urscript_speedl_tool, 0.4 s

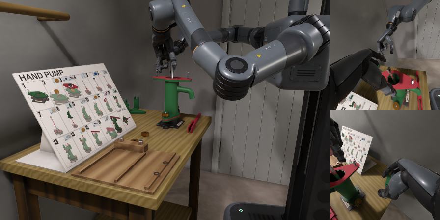R 6 123 1173, 0 87 -50, -100 0 0, 23, tips 16 19 124, 26 73 125, 6 44 75, -13 40 66. L 19 66 998, 27 95 18, 31 10 -95, 62, tips 17 7 123, 28 -99 125, 6 -44 75, -13 -40 66. Base. Camera 326, 0 26 97, 100 -1 0

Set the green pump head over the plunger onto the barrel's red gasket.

speedl(in_tool([0.000, 0.000, 0.000, 0.00, 0.00, 0.00]), a=5) # right
rq_move(194) # right
set_thumb([0.000, 0.000, 0.000]) # right
set_index([0.000, 0.000, 0.000]) # right
set_middle([0.000, 0.000, 0.000]) # right
set_ring([0.000, 0.000, 0.000]) # right
speedl(in_tool([-0.018, 0.018, -0.009, 0.28, 0.57, -0.37]), a=5) # left
rq_move(91) # left
set_thumb([0.000, 0.000, 0.000]) # left
set_index([0.000, 0.000, 0.000]) # left
set_middle([0.000, 0.000, 0.000]) # left
set_ring([0.000, 0.000, 0.000]) # left
set_base([0.000, 0.000, 0.000])
